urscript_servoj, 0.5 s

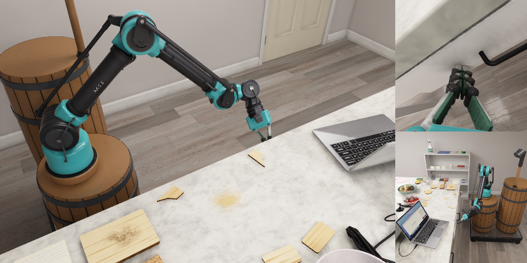R joints -74 45 135 -44 79 124, 582 630 48, 71 0 -71, -50 -71 -50, 0. Camera 1267 -75 969, -66 37 -65, 50 87 -1
servoj([-1.2920, 0.7844, 2.3533, -0.7630, 1.3706, 2.1581])
rq_move(255)

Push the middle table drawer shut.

servoj([-1.2628, 0.7957, 2.3420, -0.7628, 1.3501, 2.1386])
rq_move(254)
